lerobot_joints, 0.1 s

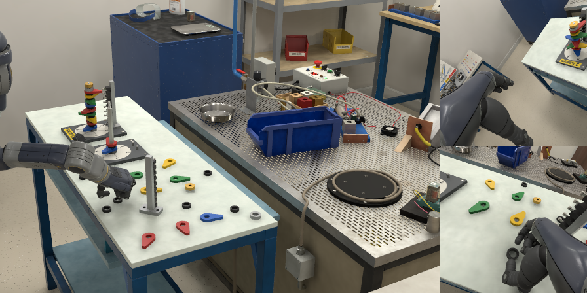R joints -31 23 134 112 24 -80 -36, 229 -476 23, 37 16 -91, 41 -91 0, 18, tips 17 24 107, 17 70 108, 6 44 74, -10 40 66, -22 39 60. L joints 7 105 -81 89 -112 94 -100, 491 -50 342, 0 0 -100, -100 0 0, 96, tips 15 12 123, 21 -106 124, 4 -106 125, -13 -107 122, -28 -104 102. Torso joints 648. Base. Camera -1335 -691 886, 91 -5 -41, -5 -100 2
{"right_j1.pos": -30.7, "right_j2.pos": 23.4, "right_j3.pos": 134.4, "right_j4.pos": 112.0, "right_j5.pos": 24.3, "right_j6.pos": -80.2, "right_j7.pos": -35.6, "right_grip.pos": 19, "right_thumb_x.pos": 16.7, "right_thumb_y.pos": 24.2, "right_thumb_z.pos": 106.8, "right_index_x.pos": 16.8, "right_index_y.pos": 70.4, "right_index_z.pos": 107.7, "right_middle_x.pos": 6.2, "right_middle_y.pos": 43.7, "right_middle_z.pos": 74.1, "right_ring_x.pos": -10.1, "right_ring_y.pos": 40.3, "right_ring_z.pos": 66.0, "right_little_x.pos": -21.8, "right_little_y.pos": 39.0, "right_little_z.pos": 60.0, "left_j1.pos": 6.6, "left_j2.pos": 105.2, "left_j3.pos": -80.8, "left_j4.pos": 88.6, "left_j5.pos": -111.7, "left_j6.pos": 94.1, "left_j7.pos": -99.9, "left_grip.pos": 100, "left_thumb_x.pos": 15.0, "left_thumb_y.pos": 12.0, "left_thumb_z.pos": 123.1, "left_index_x.pos": 21.1, "left_index_y.pos": -105.6, "left_index_z.pos": 124.2, "left_middle_x.pos": 3.9, "left_middle_y.pos": -106.2, "left_middle_z.pos": 125.3, "left_ring_x.pos": -12.6, "left_ring_y.pos": -106.9, "left_ring_z.pos": 121.5, "left_little_x.pos": -28.2, "left_little_y.pos": -104.4, "left_little_z.pos": 102.2, "t1.pos": 647.9, "forward.pos": 0.0, "left.pos": 0.0, "turn_left.pos": 0.0}

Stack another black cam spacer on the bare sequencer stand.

{"right_j1.pos": -30.2, "right_j2.pos": 22.8, "right_j3.pos": 133.7, "right_j4.pos": 108.4, "right_j5.pos": 24.7, "right_j6.pos": -77.3, "right_j7.pos": -36.6, "right_grip.pos": 18, "right_thumb_x.pos": 16.7, "right_thumb_y.pos": 24.7, "right_thumb_z.pos": 106.3, "right_index_x.pos": 16.6, "right_index_y.pos": 70.5, "right_index_z.pos": 107.7, "right_middle_x.pos": 6.1, "right_middle_y.pos": 43.5, "right_middle_z.pos": 73.3, "right_ring_x.pos": -10.1, "right_ring_y.pos": 40.3, "right_ring_z.pos": 66.1, "right_little_x.pos": -20.7, "right_little_y.pos": 38.8, "right_little_z.pos": 59.9, "left_j1.pos": 6.6, "left_j2.pos": 105.2, "left_j3.pos": -80.8, "left_j4.pos": 88.6, "left_j5.pos": -111.7, "left_j6.pos": 94.1, "left_j7.pos": -99.9, "left_grip.pos": 100, "left_thumb_x.pos": 15.0, "left_thumb_y.pos": 12.0, "left_thumb_z.pos": 123.1, "left_index_x.pos": 21.1, "left_index_y.pos": -105.6, "left_index_z.pos": 124.2, "left_middle_x.pos": 3.9, "left_middle_y.pos": -106.2, "left_middle_z.pos": 125.3, "left_ring_x.pos": -12.6, "left_ring_y.pos": -106.9, "left_ring_z.pos": 121.5, "left_little_x.pos": -28.2, "left_little_y.pos": -104.4, "left_little_z.pos": 102.2, "t1.pos": 647.8, "forward.pos": 0.1, "left.pos": 0.2, "turn_left.pos": 0.0}
